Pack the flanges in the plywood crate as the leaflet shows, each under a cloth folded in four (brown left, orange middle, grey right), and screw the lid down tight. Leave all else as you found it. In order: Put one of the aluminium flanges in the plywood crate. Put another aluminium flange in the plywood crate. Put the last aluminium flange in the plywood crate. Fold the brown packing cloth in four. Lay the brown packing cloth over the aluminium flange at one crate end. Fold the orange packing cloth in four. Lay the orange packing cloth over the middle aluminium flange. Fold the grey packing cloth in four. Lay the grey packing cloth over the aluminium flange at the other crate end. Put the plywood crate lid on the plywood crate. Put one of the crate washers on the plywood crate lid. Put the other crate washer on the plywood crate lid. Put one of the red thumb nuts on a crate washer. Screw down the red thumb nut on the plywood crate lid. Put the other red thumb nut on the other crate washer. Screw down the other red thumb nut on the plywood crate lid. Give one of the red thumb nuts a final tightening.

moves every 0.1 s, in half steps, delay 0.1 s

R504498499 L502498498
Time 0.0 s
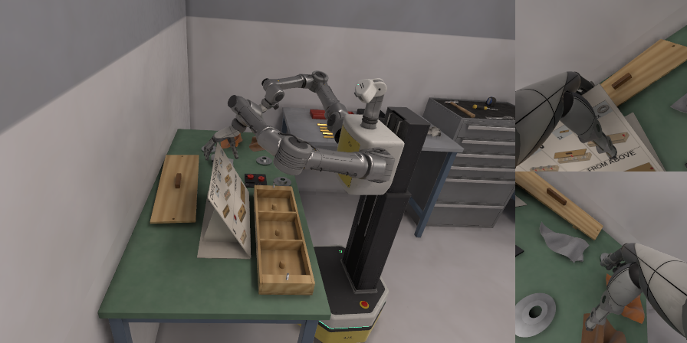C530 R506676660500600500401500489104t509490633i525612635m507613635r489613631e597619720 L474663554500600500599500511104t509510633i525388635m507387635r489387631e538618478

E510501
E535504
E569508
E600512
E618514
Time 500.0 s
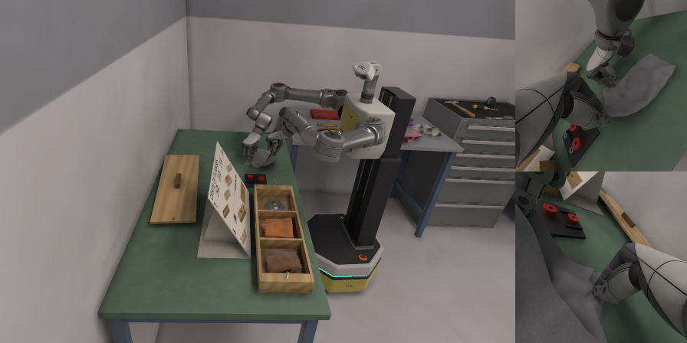C530 R504712641497600496431495428000t517542634i518552635m507547578r489544570e542646744 L534691622500600500595500468000t517457635i518443636m507452568r489453560e580632530

R502506500t503527488i506473485m500500497r500500497 Lt504469486
Rt503527488m500500497r500500497 Lt504469486
Rt503527488m500500497r500500497 Lt504469486
Rt503528488m500500497r500501497 Lt504469486
R502508502t503528488m500500497r500501497 Lt504469486
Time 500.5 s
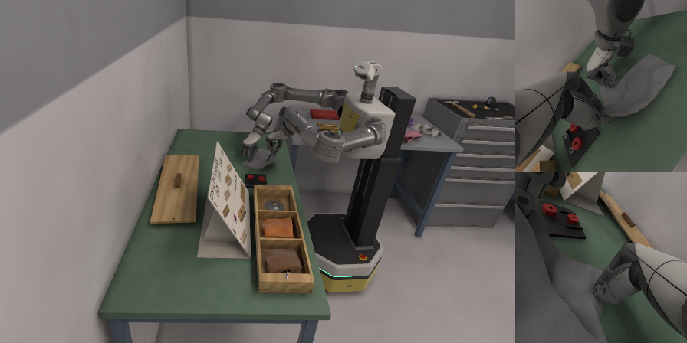C530 R504712640497600496431495428000t517542634i519551634m507547573r489544565e542646744 L534691622500600500595500468000t517457635i518443636m507452568r489453560e580632530

Rt503528488m500500497r500501497 Lt504469486
Rt503528488m500500497r500501497 Lt504469486
Rt503527488m500501497 Lt504469486
R502506500t503527488r500501499 Lt504469486
Rt503527488 Lt504469486
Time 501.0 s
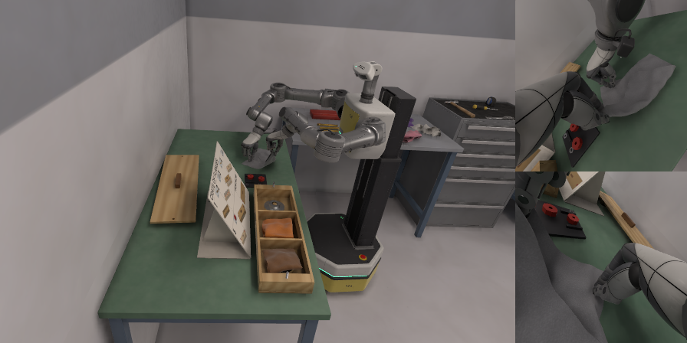C530 R504712641497600496431495428000t517542634i519552634m507548569r489546561e542646744 L534691622500600500595500468000t517457635i518443636m507452568r489453560e580632530

Rt503527488 Lt504469486
Rt503528488 Lt504469486
Rt503528488 Lt504469486
R502498500t503527488 Lt504469486
Rt503528488 Lt504469486
R504494502t503528488 Lt504469486
R506484502t503528488 Lt504469486
R506476500t503528488 Lt504469486
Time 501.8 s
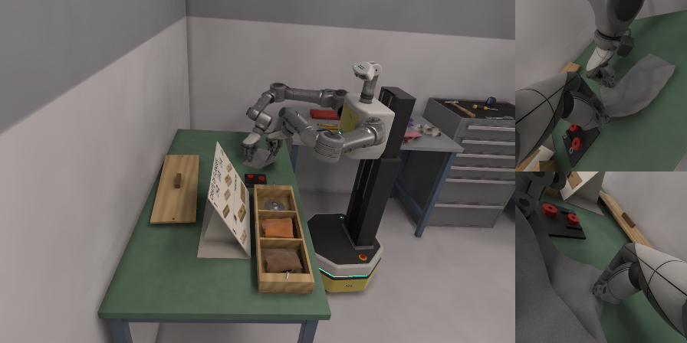C530 R504712641497600496431496428000t517542634i519551634m507548568r489546560e543645744 L534691622500600500595500468000t517457635i518443636m507452568r489453560e580632530

R504472500t503528488 Lt504469486
R504474500t503528488 Lt504469486
R504480502t503528488 Lt504469486
R504488502t503528487i505475487 Lt504469486
R502494500t503528487 Lt504469486
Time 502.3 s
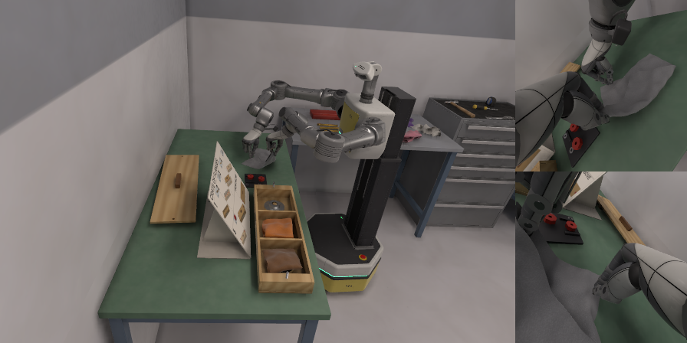C530 R504706641497600496431495428000t517542634i519551634m507548568r489546560e543642745 L534691622500600500595500468000t517457635i518443636m507452568r489453560e580632530

Rt504521491i504481491m500501498r499501498 Lt504469486
Rt502511496i502491496m500501497 Lt504469486
Rt501503499i501499500r500501498 Lt504469486
Rt500502499i501500500m500499501r500500501 Lt504469486
Rm500499504r500499504 Lt504469486
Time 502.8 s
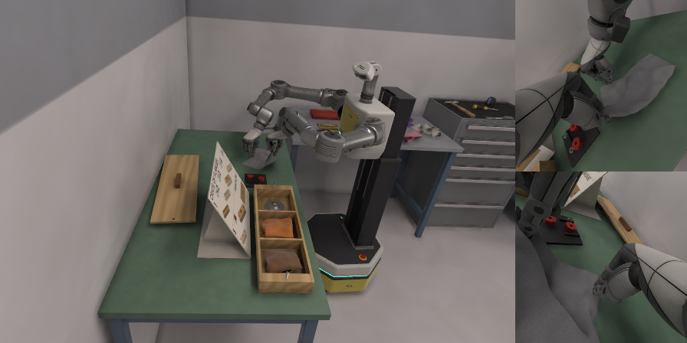C530 R504705640497600496431495428000t517542634i519554635m507549565r489547559e543642744 L534691622500600500595500468000t517457635i518443636m507452568r489453560e580632530

R502500498t500501499i500500499m500499505r500498504 Lt504469486
R499502492504500498500t499495500i499509502m500499506r500498505 Lt504469486
R495506486506498496500t498486500i498521502m500500506r501497507 Lt504469486
R493506483t497483500i497525502m500500507r501498508 Lt504469486
R495504486504498498500t498487500i498519499m500500506r500499506 Lt504469486
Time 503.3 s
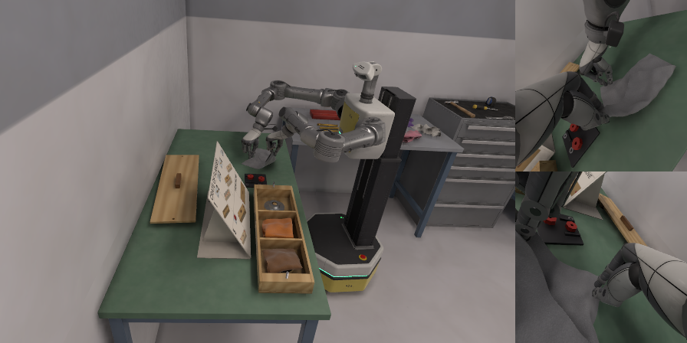C530 R503707638499600499431499427008t515532634i518565637m507548574r489544567e541642740 L534691622500600500595500468000t517457635i518443636m507452568r489453560e580632530

Rt499494500m500499504 Lt504469486
R502498498500500500500t500499500i499503499m499500502 Lt504469486
Rm499500502 Lt504469486
Rt500501500m500500501 Lt504469486
Lt504469486
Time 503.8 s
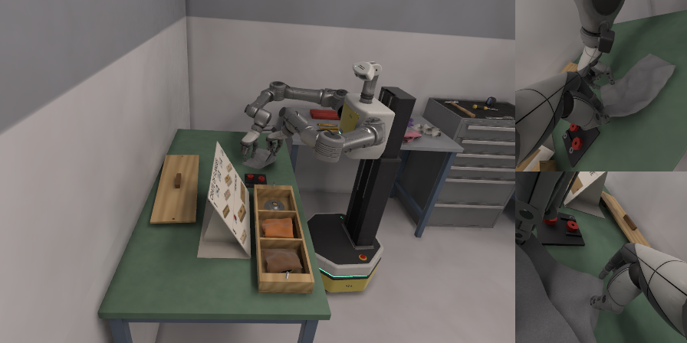C530 R503707637500600500432500427023t514524634i516579636m507547580r489543571e541642739 L534691622500600500595500468000t517457635i518443636m507452568r489453560e580632530

Rt500501500i500499500 Lt504469486
Lt504469486
Lt504469486
Lt504469486
Lt504469486
Lt504469486
Lt504469486
Rt500501500 Lt504469486
Lt504469486
Lt504469486
R502500500 Lt504469486
R502504500 Lt504469486
R502506502 Lt504469486
R502506502 Lt504469486
R502508500 Lt504469486
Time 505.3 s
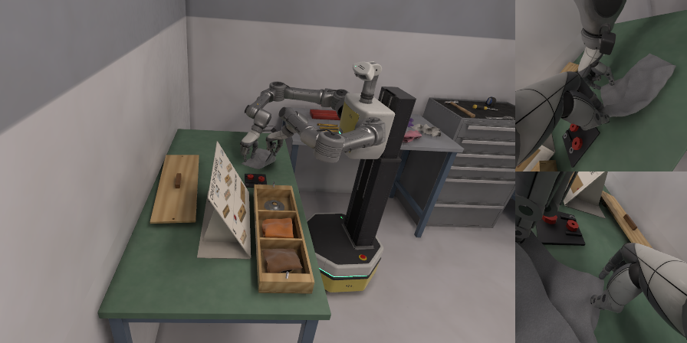C530 R503708637500600500432500427021t514525634i516578636m507547580r489543571e541643739 L534691622500600500595500468000t517457635i518443636m507452568r489453560e580632530

R504512500 Lt504469486
R504512500 Lt504469486
R502510500 Lt504469486
R502508502 Lt504469486
R502508502 Lt504469486
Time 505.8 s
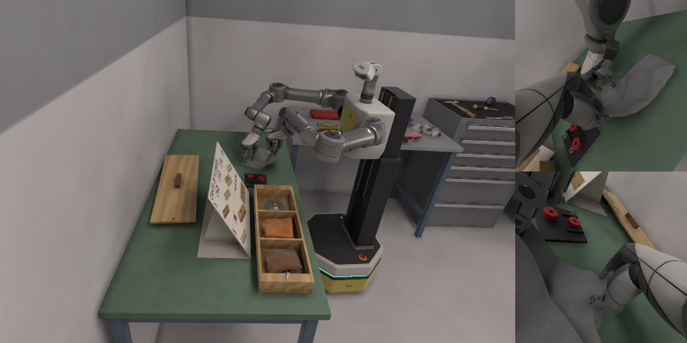C530 R503711637500600500432500427021t514525634i516578636m507547580r489543571e541645738 L534691622500600500595500468000t517457635i518443636m507452568r489453560e580632530

Lt504469486
R502502500i500499500 Lt504469486
Ri500498499 Lt504469486
Lt504469486
Lt504469486
Lt504469486
Lt504469486
R502502500 Lt504469486
R502504500i500501500 Lt504469486
Lt504469486
R502506502t500502500i500499500 Lt504469486
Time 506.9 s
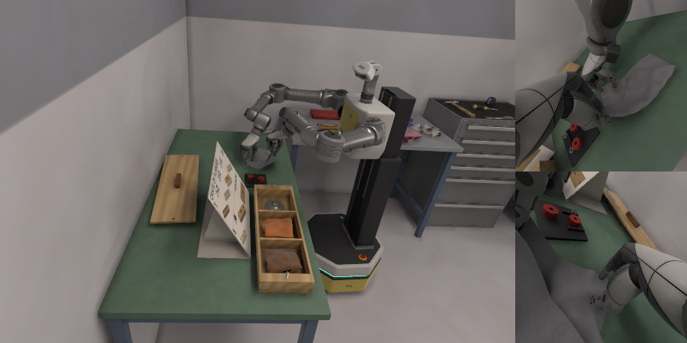C530 R503712637500600500432500427021t514525634i517576635m507547580r489543571e541645738 L534691622500600500595500468000t517457635i518443636m507452568r489453560e580632530

Rt500507499i500495500m500500498r500500498 Lt504469486
Rt501511498i501491499m500500496r500500497 Lt504469486
R502506500t501511498i501491498r500500497 Lt504469486
Rt500505499i500495499m500500497r500500497 Lt504469486
Rt499500500i500499500m500500497r500500497 Lt504469486
Rt499497501i499502501m500500497r500500497 Lt504469486
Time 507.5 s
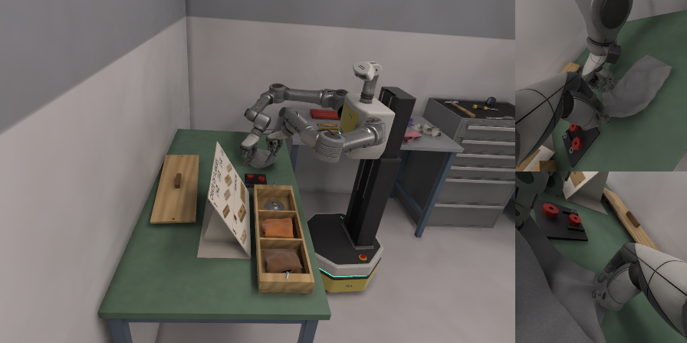C530 R503713637500600500432500427006t516535632i517568634m507547575r489543567e541646738 L534691622500600500595500468000t517457635i518443636m507452568r489453560e580632530

Ri500503501r500501498 Lt504469486
Rr500501500 Lt504469486
Rt499497501m500500502r500501501 Lt504469486
Ri499503501m500500503r500500502 Lt504469486
Rt499496501r500500502 Lt504469486
Rt500502500i500498500m500500502r500499502 Lt504469486
R502506502t501512497i502488497m499500500r501500500 Lt504469486
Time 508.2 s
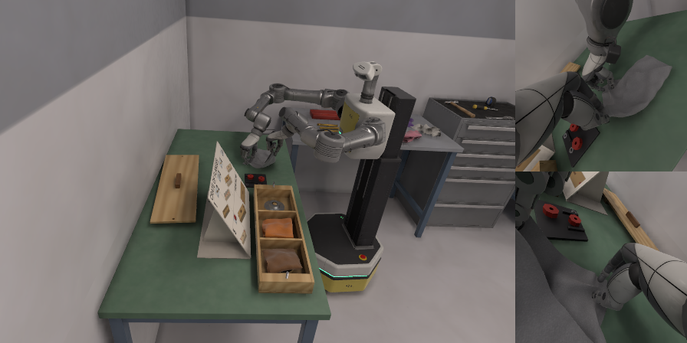C530 R503713637500600500432500427008t516534633i517569634m507547576r489544567e541646738 L534691622500600500595500468000t517457635i518443636m507452568r489453560e580632530

Rt502521493i503479493m500500497r500501497 Lt504469486
R504506502t502522492i503478492r500500497 Lt504469486
R504504500t501517494m500500497r500500497 Lt504469486
R502506500t501517494i503485494m500500497r500501497 Lt504469486
Rt501518493i503484493m500500497r500501497 Lt504469486
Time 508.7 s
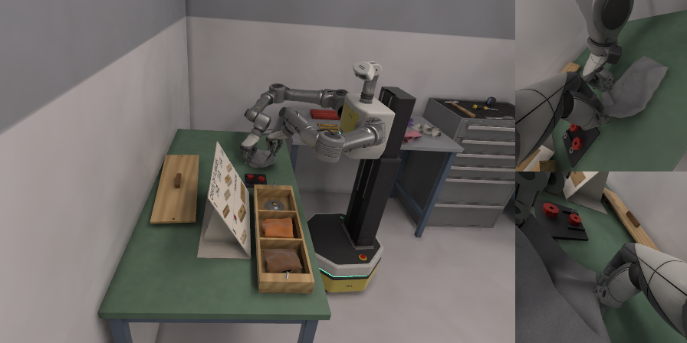C530 R503713637500600500432500427000t518543631i518559632m507547572r489545563e541646738 L534691622500600500595500468000t517457635i518443636m507452568r489453560e580632530

Rt501519493i503483493m500500497 Lt504469486
R502508500t501518492m500501498r500501498 Lt504469486
Rt501519492i503482492m500501498 Lt504469486
Rt501520492i503481492 Lt504469486
Rt501520492m500501499 Lt504469486
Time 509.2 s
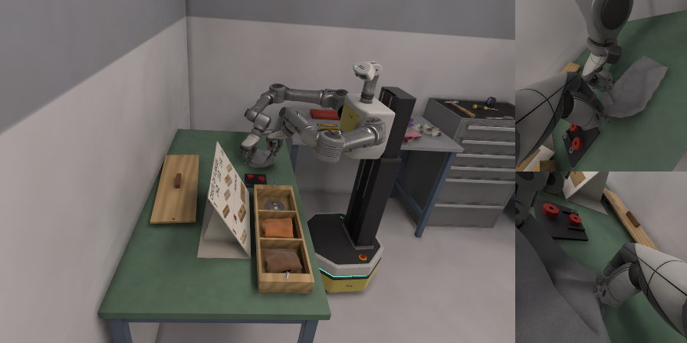C530 R503713637499600500432500427000t518544631i520559633m507548568r489546560e541646738 L534691622500600500595500468000t517457635i518443636m507452568r489453560e580632530

Rt501520492 Lt504469486
Rt501520492 Lt504469486
Rt502519492 Lt504469486
R504508502t501519492 Lt504469486
Rt501519492 Lt504469486
Rt501519492 Lt504469486
Rt501519492 Lt504469486
R502498500500500500500t501519491 Lt504469486
R504498500t501519491 Lt504469486
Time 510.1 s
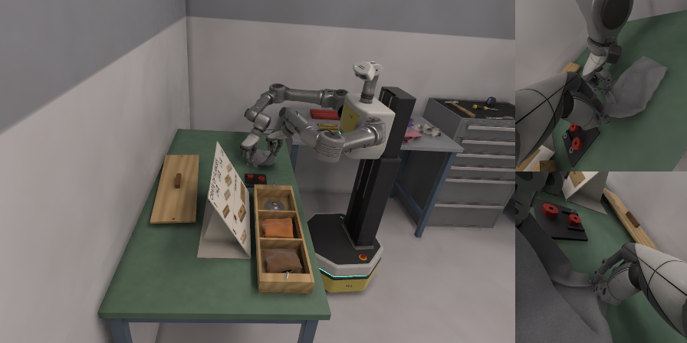C530 R503713637500600500432500427000t518546632i528555633m507549568r489546560e541646738 L534691622500600500595500468000t517457635i518443636m507452568r489453560e580632530

R504492500500498500500t501519491 Lt504469486
R506482502t501519491 Lt504469486
R506474502t501519491 Lt504469486
R504470500t501519491 Lt504469486
R504474500500500498500t501519491 Lt504469486
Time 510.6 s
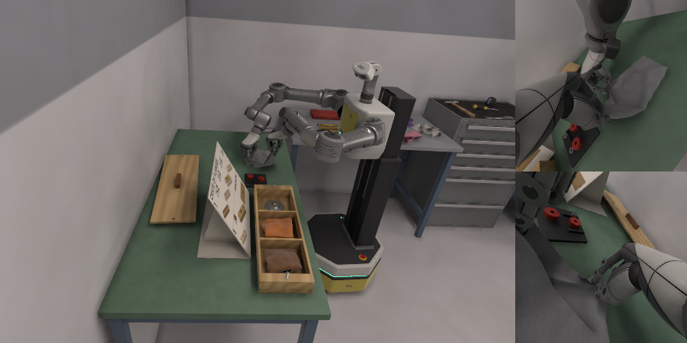C530 R503709637500600500432500426000t518546632i528555633m507549568r489546560e541643739 L534691622500600500595500468000t517457635i518443636m507452568r489453560e580632530

R504480500t501519491 Lt504469486
R502486502t501519491 Lt504469486
Rt501519491 Lt504469486
R502496500t501519491 Lt504469486
Rt501519491 Lt504469486
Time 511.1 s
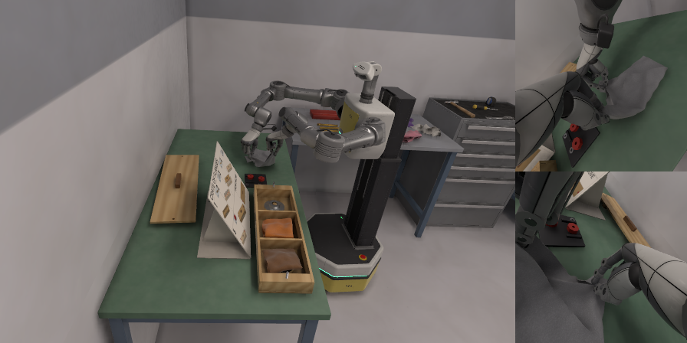C530 R504706637501600500432500426000t518546632i528555633m507549568r489546560e541642739 L534691622500600500595500468000t517457635i518443636m507452568r489453560e580632530

Rt501519491 Lt504469486
Rt501519491 Lt504469486
Rt501519491 Lt504469486
R502496504t501519491 L500496500t504469486
R500492506500502500500t501519491 L498492500t504469486
R497486512500504500500t501519491 L494484502500502500500t504469486
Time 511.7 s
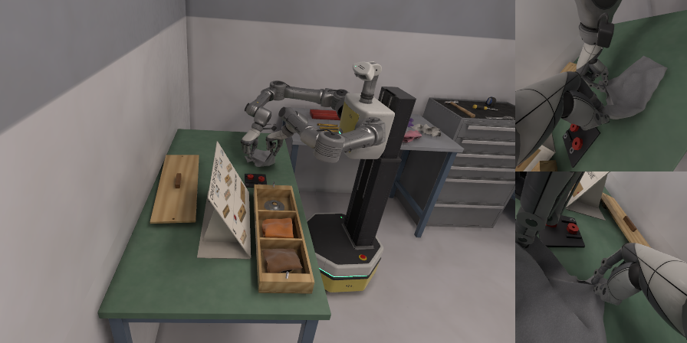C530 R503705637501600500432500427000t518546632i528555633m507549568r489546560e541641740 L534690622500600500595500468000t517457635i518443636m507452568r489453560e580632530

R495480516500506500500t501519491 L488478501t504469486
R492474522500508500500t501519491 L482472501500502500500t504469486
R490470527500508500500t501519491 L478466500t504469486
R490466529500508500500t501519491 L478464500500504500500t504469486
R490464529500510502500t501519491 L476464502t504469486
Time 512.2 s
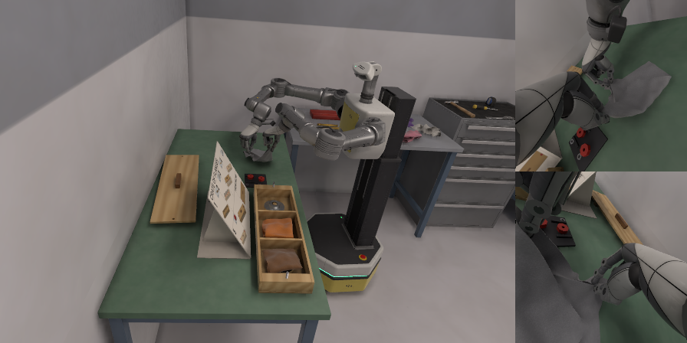C530 R501698643501600500427500431000t518546632i528555633m507549568r489546560e543637744 L528683622500600500594500465000t517457635i518443636m507452568r489453560e580629530

R488462529502510502500t501519491 L474464500500504502500t504469486
R488462529502510500500t501519491 L474464500t504469486
R488464527500510500500t501519491 L472464500500502500500t504469486
R490464527500510500500t501519491 L470466500500502500500t504469486
R490462527500510500500t501519491 L470466500t504469486
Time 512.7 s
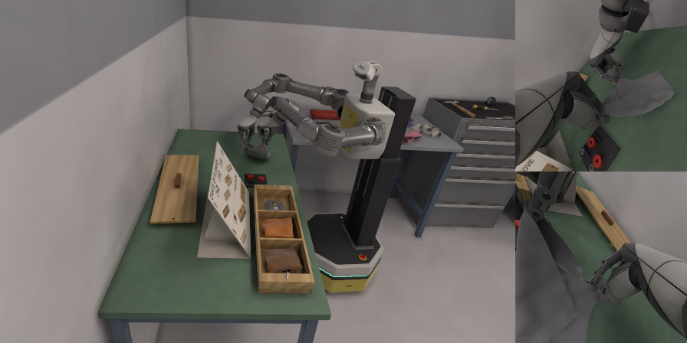C530 R497689651500600500421500439000t518546631i528555633m507549568r489546560e545631749 L520674622500600500593500463000t517457635i518443636m507452568r489453560e579625533

R490460525500510500500t501519491 L472468500500502502500t504469486
R488460525500512500500t501519491 L470468500t504469486
R488460523500512500500t501519491 L468468500500502500500t504469486
R490460523502512500500t501519491 L468470500500502500500t504469486
R490458523502512500500t501519491 L468470498t504469486
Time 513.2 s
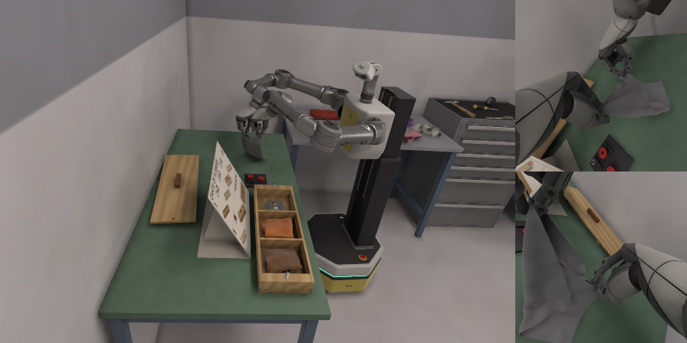C530 R494678658500600500415500447000t518546631i528555633m507549568r489546560e547625752 L511665622500600500592500461000t517457635i518443636m507452568r489453560e576623536

R490458521500510500500t501519491 L470470498500502502500t504469486
R490458521500510500500t501519491 L470468500t504469486
R490458523500512500500t501519491 L468470500t504469486
R490458521500512500500t501519491 L466472500t504469486
R491460519500512500500t501519491 L466472498t504469486
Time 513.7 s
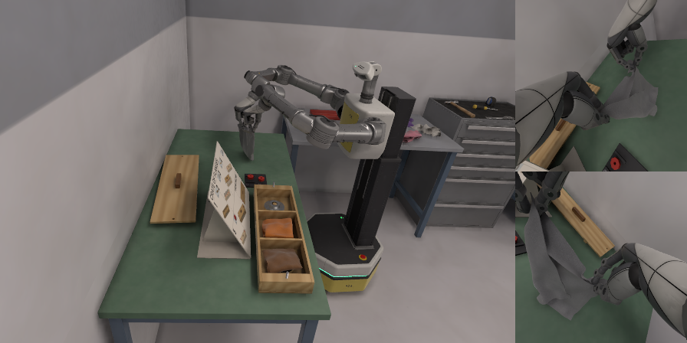C530 R490667663500600500410500457000t518546631i528555633m507549568r489546560e549620754 L502658622500600500592500460000t517457635i518443636m507452568r489453560e573621540

R489458519502512500500t501519491 L466472496t504469486
R491460517502514500500t501519491 L468476496t504469486
R491466515500512500500t501519491 L472480496t504469486
R493472514500510502500t501519491 L478484498t504469486
R495480510502508502500t501518492 L484488499t504469486
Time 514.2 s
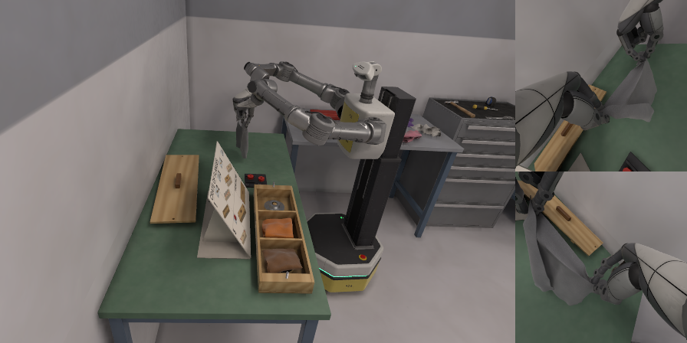C530 R487658668500600500406500467000t518547631i529556633m507549568r489546560e551615754 L493652621500600500592500460000t517457635i518443636m507452568r489453560e570620545

R497486508t501518492 L492490497t504469486
R500492502500502500500t501518492 L498494496t504469486
Rt501518492 Lt504469486
Rt502518492i493483492 Lt504469486
Rt502518491 Lt504469486
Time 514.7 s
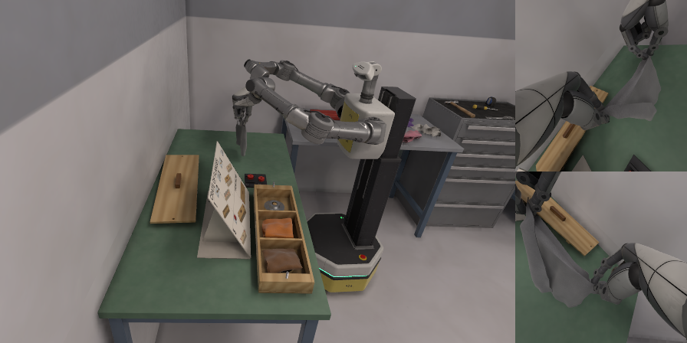C530 R487657668500600500405500469000t518548632i527557634m507549568r489546560e551614754 L492651621500600500592500460000t517457635i518443636m507452568r489453560e569620546

Rt501518491i495481490 Lt504469486
R502500502t502520491i503477489 L502500498500502500500t504469486
Rt502521491 Lt504469486
Rt502521491 Lt504469486
Rt502522490 L504498498t504469486
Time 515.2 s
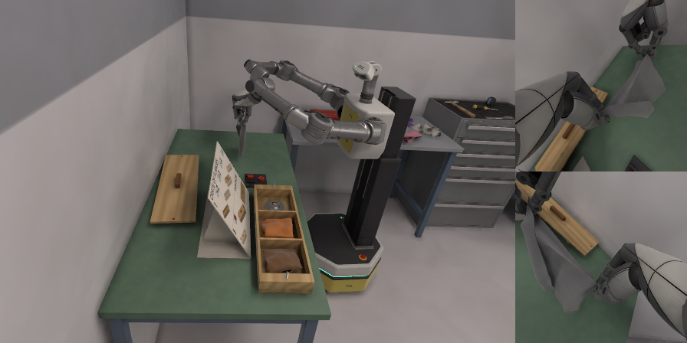C530 R487657668500600500405500469000t518546632i518558634m507549568r489546560e551614754 L492651621500600500591500459000t517457635i518443636m507452568r489453560e569620546

Rt502522490 Lt504469486
Rt502522490 Lt504469486
Rt502522490 Lt504469486
Rt502522490 Lt504469486
Rt502522490 Lt504469486
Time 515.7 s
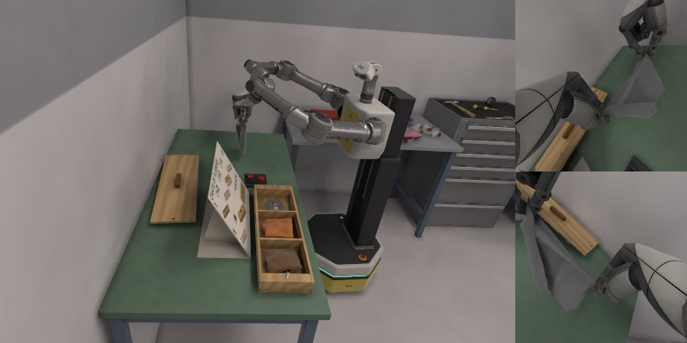C530 R487657668500600500405500469000t518546632i518558634m507549568r489546560e551614754 L492651621500600500591500459000t517457635i518443636m507452568r489453560e569620546

Rt502522490 Lt504469486
Rt502522490 Lt504469486
Rt502522490 Lt504469486
Rt502522490 Lt504469486
Rt502522490 Lt504469486
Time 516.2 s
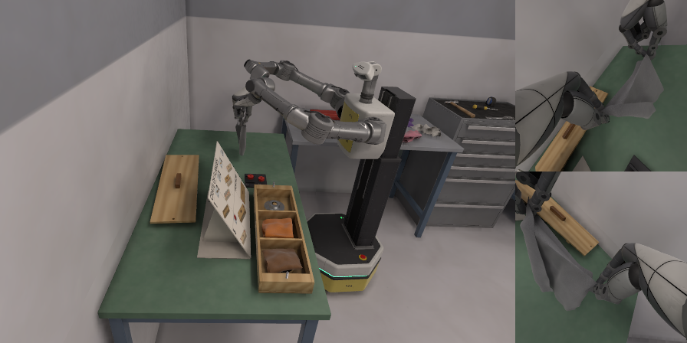C530 R487657668500600500405500469000t518546632i518558634m507549568r489546560e551614754 L492651621500600500591500459000t517457635i518443636m507452568r489453560e569620546

Rt502522490 Lt504469486
Rt502522490 Lt504469486
Rt502522490 Lt504469486
Rt502522490 Lt504469486
Rt502522490 Lt504469486
Rt502522490 Lt504469486
Rt502522490 Lt504469486
Rt502523490 Lt504469486
Rt502522490 Lt504469486
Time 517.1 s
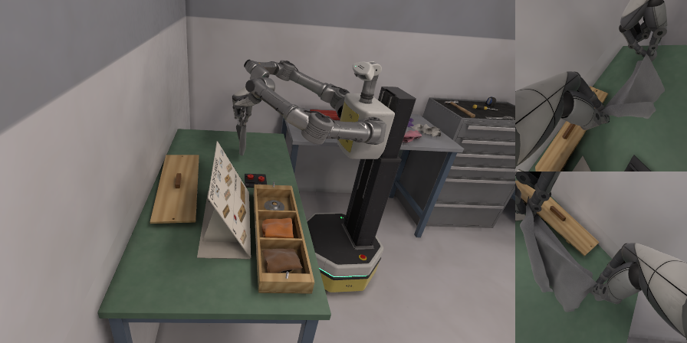C530 R487657668500600500405500469000t518545633i518558634m507549568r489546560e551614754 L492651621500600500591500459000t517457635i518443636m507452568r489453560e569620546

Rt502523490i504477489 Lt504469486
Rt502523490 Lt504469486
Rt502523490 Lt504469486
Rt502523489 Lt504469486
Rt502523489i503476488 Lt504469486
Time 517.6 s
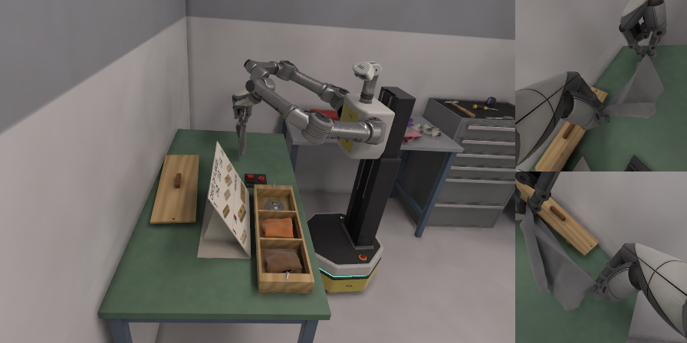C530 R487657669500600500405500469000t518546633i519559634m507549568r489546560e551614754 L492651621500600500591500459000t517457635i518443636m507452568r489453560e569620546

Rt502523489 Lt504469486
Rt502523489 Lt504469486
Rt502523489 Lt504469486
Rt502523489 Lt504469486
Rt502523489 Lt504469486
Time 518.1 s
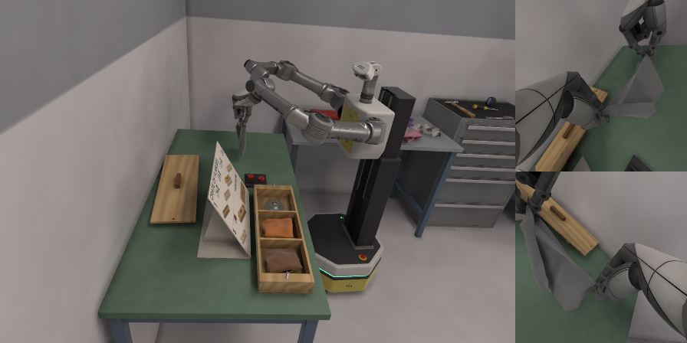C530 R487657668500600500405500469000t518546633i519558634m507549568r489546560e551614754 L492651621500600500591500459000t517457635i518443636m507452568r489453560e570620546

Rt502523489 Lt504469486
Rt502523489 Lt504469486
Rt502523489 Lt504469486
Rt502523489 Lt504469486
Rt502523489 Lt504469486
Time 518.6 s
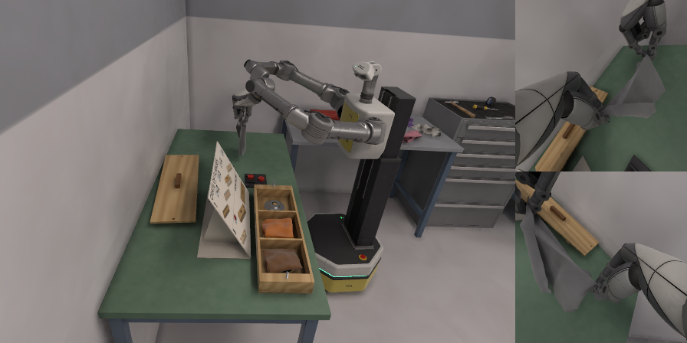C530 R487657668500600500405500469000t518546633i519558634m507549568r489546560e551614754 L492651621500600500591500459000t517457635i518443636m507452568r489453560e570620546

Rt502523489 Lt504469486
Rt502523489 Lt504469486
Rt502523489 Lt504469486
Rt502523489 Lt504469486
Rt502523489 Lt504469486
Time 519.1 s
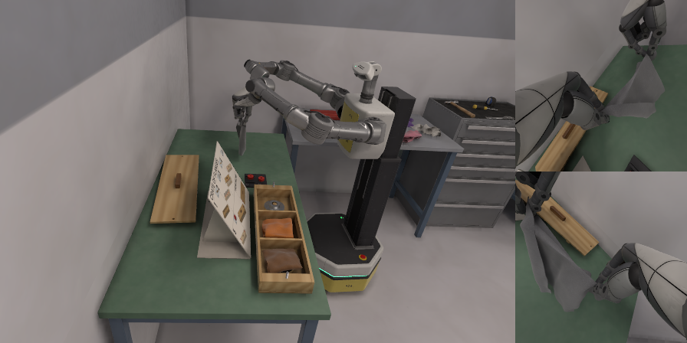C530 R487657668500600500405500469000t518546633i519558634m507549568r489546560e551614754 L492651621500600500591500459000t517457635i518443636m507452568r489453560e570620546

Rt502523489 Lt504469486
Rt502523489 Lt504469486
Rt502523489 Lt504469486
Rt502523489 Lt504469486
Rt502523489 Lt504469486
Rt502523489 Lt504469486
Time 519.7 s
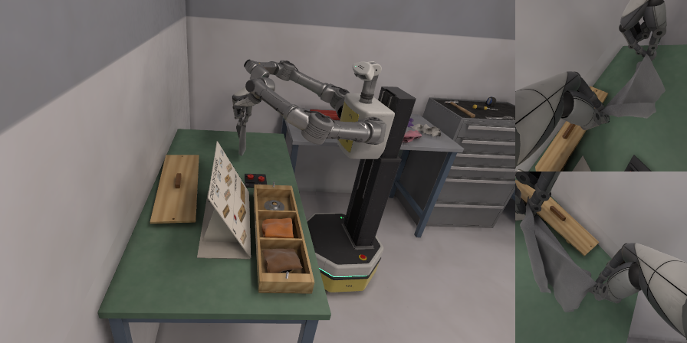C530 R487657668500600500405500469000t518546633i519558634m507549568r489546560e551614754 L492651621500600500591500459000t517457635i518443636m507452568r489453560e570620546

Rt502523489 Lt504469486
Rt502523489 Lt504469486
Rt502523489 Lt504469486
Rt502523489 Lt504469486
Rt502523489 Lt504469486
Rt502523489 Lt504469486
Rt502523489 Lt504469486
Rt502523489 Lt504469486
Rt502523489 Lt504469486
Rt502523489 Lt504469486
Rt502523489 Lt504469486
Rt502523489 Lt504469486
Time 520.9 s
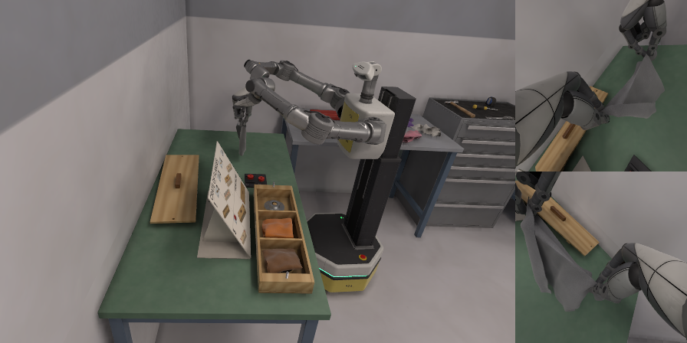C530 R487657668500600500405500469000t518546633i519558634m507549568r489546560e551614754 L492651621500600500591500459000t517457635i518443636m507452568r489453560e570620546

Rt502523489 Lt504469486
Rt503523489 Lt504469486
Rt503523489 Lt504469486
Rt502523489 Lt504469486
Rt502523489 Lt504469486
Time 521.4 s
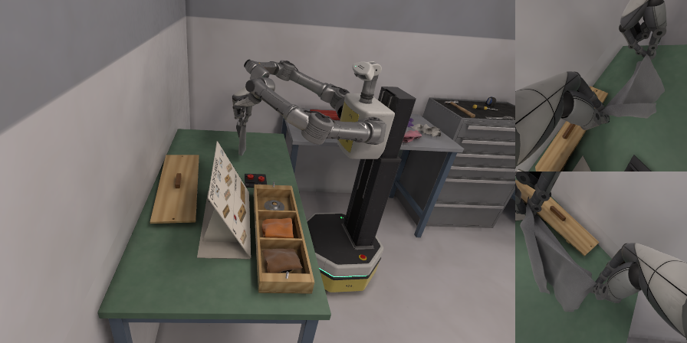C530 R487657668500600500405500469000t518546633i519558634m507549568r489546560e551614754 L492651621500600500591500459000t517457635i518443636m507452568r489453560e569620546

Rt502523489 Lt504469486
Rt502523489 Lt504469486
Rt502523489 Lt504469486
Rt502523489 Lt504469486
Rt502523489 Lt504469486
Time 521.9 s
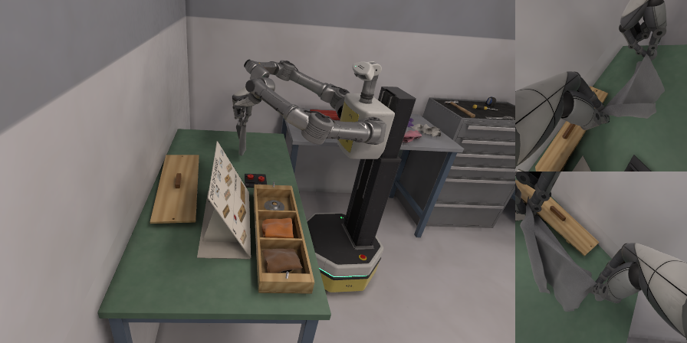C530 R487657668500600500405500469000t518545633i519558634m507549568r489546560e551614754 L492651621500600500591500459000t517457635i518443636m507452568r489453560e569620546

Rt502523489 Lt504469486
Rt502523489 Lt504470486
Rt502523489 Lt504470486
Rt502523489 Lt504469486
Rt502523489 Lt504469486
Rt502523489 Lt504470486
Rt502523489 Lt504470486
Rt502523489 Lt504470486
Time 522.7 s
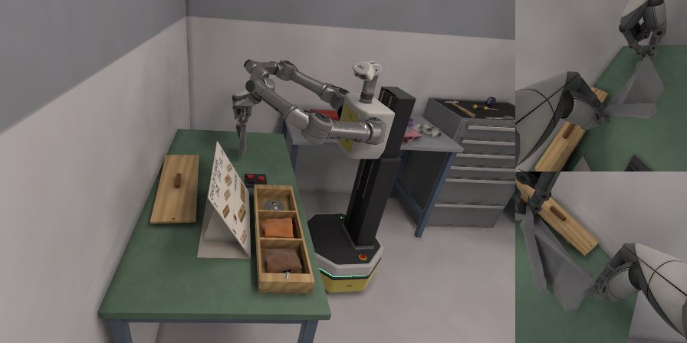C530 R487657668500600500405500469000t518545633i519558634m507549568r489546560e551614754 L492651621500600500591500459000t517457635i518443636m507452568r489453560e570620546

Rt503523489 Lt504470486
Rt503523489 Lt504470486
Rt503524489 Lt504470486
Rt503524489 Lt504470486
Rt503524489 Lt504470486
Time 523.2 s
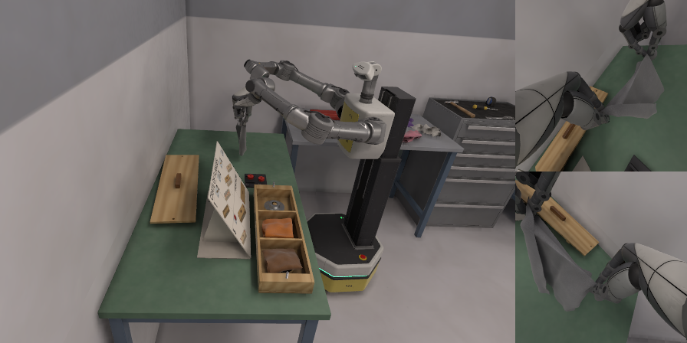C530 R487657668500600500405500469000t518545633i519558634m507549568r489546560e551614754 L492651621500600500591500459000t517457635i518443636m507452568r489453560e570620546

Rt503524489 Lt504470486
Rt503524489 Lt504470486
Rt503524489 Lt504470486
Rt503524489 Lt504470486
Rt503524489 L504498500500502504500t504470486
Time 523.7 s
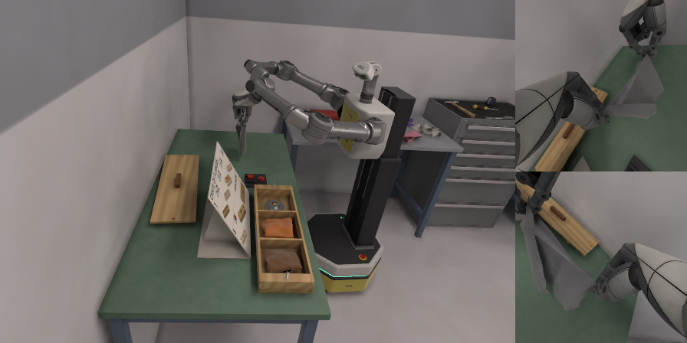C530 R487657668500600500405500469000t518545633i519558634m507549568r489546560e551614754 L492651621500600500591500459000t517457635i518443636m507452568r489453560e570620546

Rt503524489 L504498500499504508500t504470486
Rt503524489 L506498498499506512500t504470486
Rt503524489 L506498498501508516500t504470486
Rt503524489 L506498498501510520500t504469486
Rt503524489 L506498498500512522500t504469486
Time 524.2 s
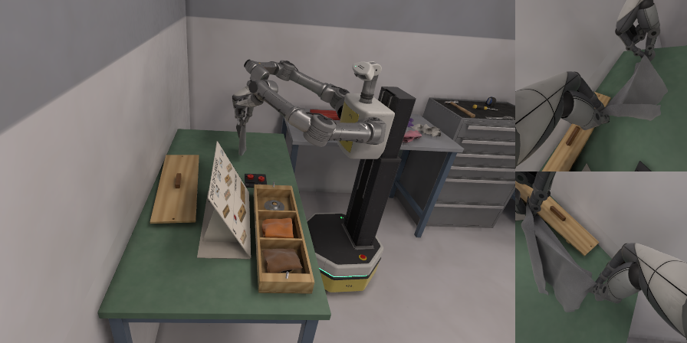C530 R487657668500600500405500469000t518545633i519558634m507549568r489546560e551614754 L492651621488599501588511454000t517457635i518443636m507452568r489453560e572622541

Rt503524489 L508498499500514524500t504469486
Rt503524489 L508500499502514524500t504469486
Rt503524489 L508500499502514524500t504469486
Rt503524489 L506500498500514524500t504469486
Rt503524489 L506500498500514524500t504469486
